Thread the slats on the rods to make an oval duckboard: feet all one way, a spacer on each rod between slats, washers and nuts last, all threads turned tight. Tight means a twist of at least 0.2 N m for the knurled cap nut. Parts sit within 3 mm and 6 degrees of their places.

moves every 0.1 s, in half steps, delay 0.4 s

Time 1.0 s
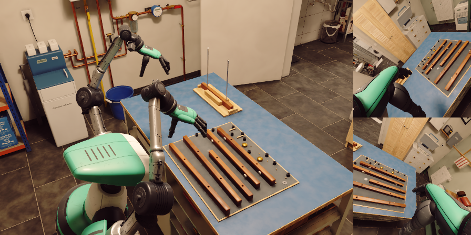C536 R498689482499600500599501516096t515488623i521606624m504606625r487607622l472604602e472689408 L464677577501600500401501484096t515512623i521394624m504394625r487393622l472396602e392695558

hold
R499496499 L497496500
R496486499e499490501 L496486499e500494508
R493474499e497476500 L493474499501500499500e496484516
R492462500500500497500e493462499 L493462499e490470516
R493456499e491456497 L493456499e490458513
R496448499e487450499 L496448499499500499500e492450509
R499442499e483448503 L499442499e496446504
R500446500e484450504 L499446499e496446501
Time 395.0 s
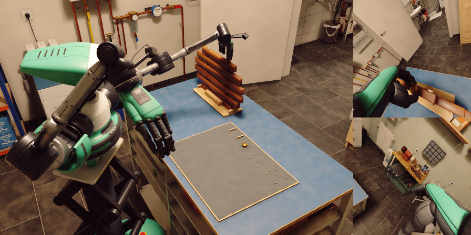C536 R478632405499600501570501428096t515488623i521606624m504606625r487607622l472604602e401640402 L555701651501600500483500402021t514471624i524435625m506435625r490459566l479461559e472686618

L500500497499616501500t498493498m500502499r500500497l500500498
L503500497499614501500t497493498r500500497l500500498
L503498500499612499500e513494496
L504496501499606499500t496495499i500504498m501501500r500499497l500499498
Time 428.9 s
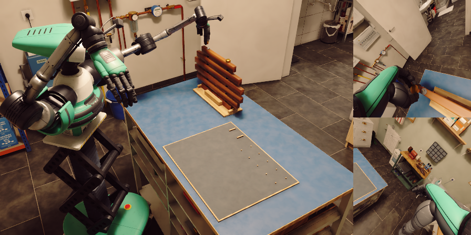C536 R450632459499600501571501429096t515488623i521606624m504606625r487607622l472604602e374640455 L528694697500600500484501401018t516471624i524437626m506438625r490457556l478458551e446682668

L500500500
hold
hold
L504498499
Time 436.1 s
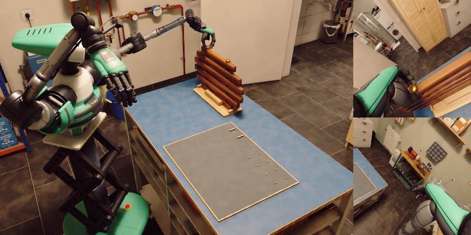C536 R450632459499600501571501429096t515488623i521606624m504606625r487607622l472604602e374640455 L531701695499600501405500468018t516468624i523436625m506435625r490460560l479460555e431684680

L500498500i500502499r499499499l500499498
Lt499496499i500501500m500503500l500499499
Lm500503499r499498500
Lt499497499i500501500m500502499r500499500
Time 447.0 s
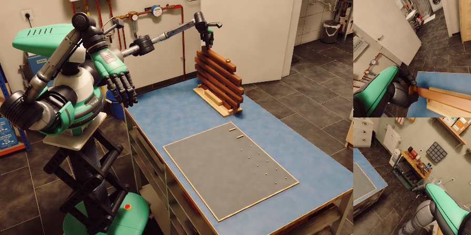C536 R450632459499600501571501429096t515488623i521606624m504606625r487607622l472604602e374640455 L532701695500600500447500415018t516469624i523437625m506435625r490460564l479461557e438685675

L500498506500606500500t498495499i499503499
L501498504499572499500t499498500i500501500m500501500r500499500l501500500
L501500501499528499500t500500499i501500500m500499500r500500502l500500501
L500500500499470499500t500501500i500499500
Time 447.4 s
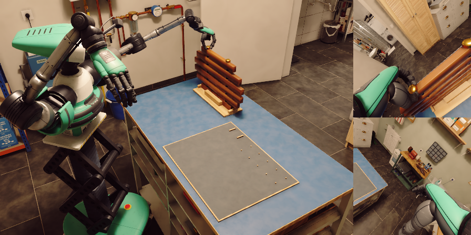C536 R450632459499600501571501429096t515488623i521606624m504606625r487607622l472604602e374640455 L531701695499600500402499479017t516468623i524437625m506435624r490460560l479460554e432684680

L497502500499420499500t500501500i500498500m500498500l500500501e459502530
L497502497499394499500t500501500
L500500497499388499500
L503498500499388499500
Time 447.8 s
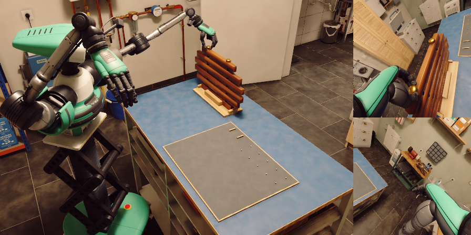C536 R450632459499600501571501429096t515488623i521606624m504606625r487607622l472604602e374640455 L532701695500600500402500518019t516470624i524437625m506434625r490460561l478460554e435684678

L504498499500386497500t499501501i500499500m501501500r500500505l501501505
L503496500500386497500t499498501m501504500e567496446
L503496500499388499500l500501504
L500494500500424500500t500499500m500501500
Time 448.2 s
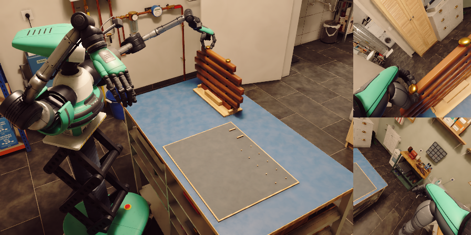C536 R450632459499600501571501429096t515488623i521606624m504606625r487607622l472604602e374640455 L531701696500600500415500447022t516471624i524434625m506432625r490460561l478460555e434685679

L499498496500472503500t501496499i499502500r500500499
L499502499500532503500t501492497i499504499m499503498r500500497l501500497
L497504500500580503500t500495499i500502500m500502499
L496502501501608501500i500502500m500503499r500500497
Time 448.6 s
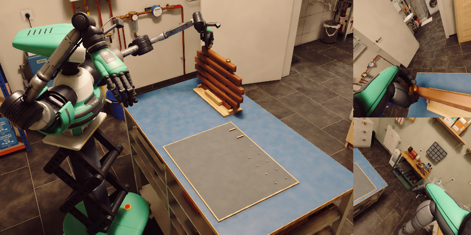C536 R450632459499600501571501429096t515488623i521606624m504606625r487607622l472604602e374640455 L532701696501600500477500403022t515471625i524433625m507435625r490460566l479461560e447683667

L497502500500614503500r500500497l500500498
L499502499499614501500t499495498i500503499m500503499l500500498
L500502500499614501500t499494498m500504499r500500497l500500498
L500500503500614500500t499493498l501499498e494490506
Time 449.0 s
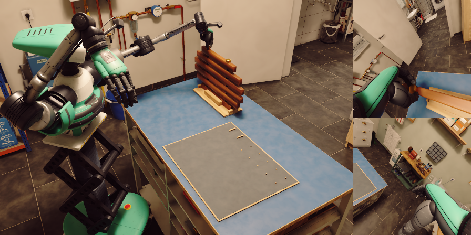C536 R450632459499600501571501429096t515488623i521606624m504606625r487607622l472604602e374640455 L532701695500600500449500414019t516469624i524435625m506434625r490460563l479461557e438685675

L501498504500610500500t499492498i499503499m500505499r500499497l501499498
L501498501499578499500l500499498
L501500499499538499500
Lm500504499r500499498l500499499
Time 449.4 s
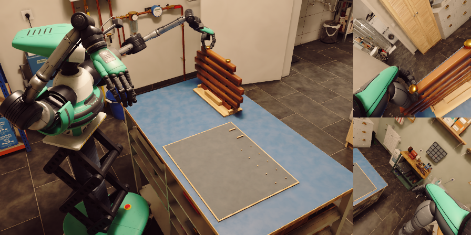C536 R450632459499600501571501429096t515488623i521606624m504606625r487607622l472604602e374640455 L531701695499600501403499477018t516469624i524436625m506435625r490460560l479461555e432684680

Lt498495499i500501500m500503499l500499499
Lr499498499
hold
Lt499495499
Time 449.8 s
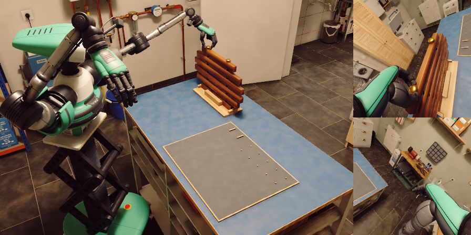C536 R450632459499600501571501429096t515488623i521606624m504606625r487607622l472604602e374640455 L532701696500600501403500523018t516469624i523436625m506435625r490459558l479460552e437683676

L500500500500498500500t500498500m500501500r500501500
L500500500500494500500t501500500i500499500m500499500r501501500
L500500500499464499500t500501500
L500502500499424499500t500502500i500497500m500498500
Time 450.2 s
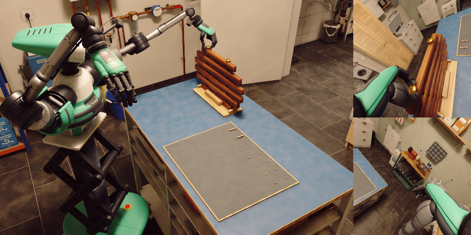C536 R450632459499600501571501429096t515488623i521606624m504606625r487607622l472604602e374640455 L531701695500600500403500523019t515470624i524436625m506435625r490458557l478459552e437683676

L499502499499396499500t500502500i500497500m500497500
L500500497499388499500i500499500m500498500
L503498497499388499500
L503498497499388499500t500498500i500499500m500501500r499501507l500502506
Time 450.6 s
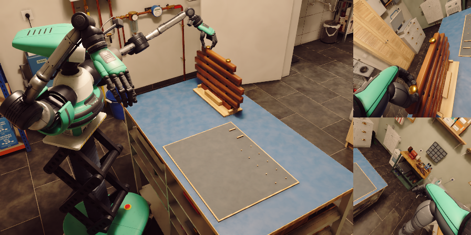C536 R450632459499600501571501429096t515488623i521606624m504606625r487607622l472604602e374640455 L532701696500600500400500505022t515471625i524435625m506434625r491458557l478459552e432684679

L503496500500386497500t500496500i500503500m500505500r499501509l500502508e569496447
L503496500500386500500
L501496499500418500500m500505500
L500498497501466501500t501496499i500499500m500500499
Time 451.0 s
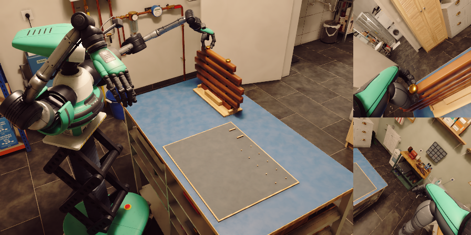C536 R450632459499600501571501429096t515488623i521606624m504606625r487607622l472604602e374640455 L531701696500600500426500433025t515473625i524434625m506432625r491459557l478459552e436685677

L497500500501526501500t501492498i500501500m500503499r500500499l501500499
L497502500500578503500t501489497i499503499m500504498r500500497l501500497
L496502501500606503500m500506498
L497502500500614503500i499504499m500506498r500500497l501499497
